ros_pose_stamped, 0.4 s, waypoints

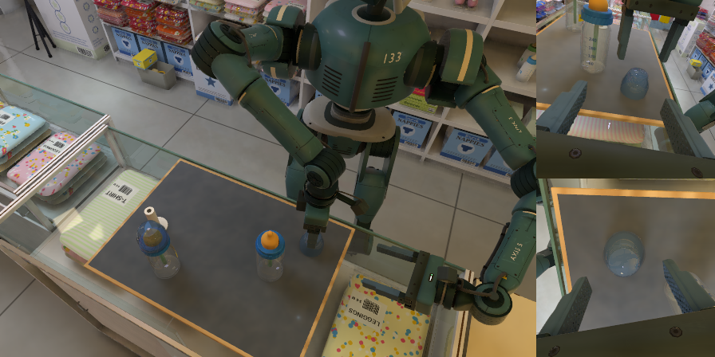R 449 -28 105, 0 0 -100, 100 7 0, 79. L 516 117 118, -23 -94 -25, -97 24 -1, 81. Base. Camera 898 -12 817, -61 -17 -77, -27 96 0
right_pose: {position: {x: 0.4494, y: -0.0277, z: 0.1048}, orientation: {x: -0.682, y: -0.731, z: 0.000, w: 0.002}}
right_gripper: {position: 0.0789}
left_pose: {position: {x: 0.5157, y: 0.1168, z: 0.1184}, orientation: {x: 0.486, y: -0.622, z: 0.381, w: 0.482}}
left_gripper: {position: 0.0810}
base: {forward: 0.0000, left: 0.0000, turn_left: 0.000}

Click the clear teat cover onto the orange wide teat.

right_pose: {position: {x: 0.4476, y: -0.0261, z: 0.1023}, orientation: {x: -0.685, y: -0.728, z: -0.001, w: 0.003}}
left_pose: {position: {x: 0.5149, y: 0.1196, z: 0.1184}, orientation: {x: 0.485, y: -0.622, z: 0.380, w: 0.483}}
base: {forward: -0.0001, left: 0.0002, turn_left: 0.000}
